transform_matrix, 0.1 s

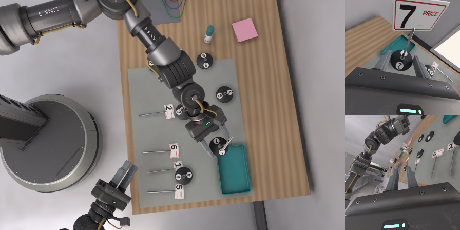R 535 266 139, -12 99 -11, 64 -1 -77, 22. L 705 485 122, 79 -22 -57, -26 -97 1, 59. Camera 623 359 1037, -10 12 -99, 78 63 0
right matrix: 0.758 0.642 -0.119 0.535 0.163 -0.010 0.987 0.266 0.632 -0.767 -0.112 0.139; gripper: 0.022
left matrix: 0.556 -0.259 0.790 0.705 -0.143 -0.966 -0.215 0.485 0.819 0.006 -0.574 0.122; gripper: 0.059

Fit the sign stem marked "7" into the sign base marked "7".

right matrix: 0.756 0.643 -0.119 0.535 0.162 -0.008 0.987 0.266 0.634 -0.765 -0.111 0.140
left matrix: 0.565 -0.162 0.809 0.721 -0.089 -0.987 -0.135 0.537 0.821 0.004 -0.572 0.094; gripper: 0.049
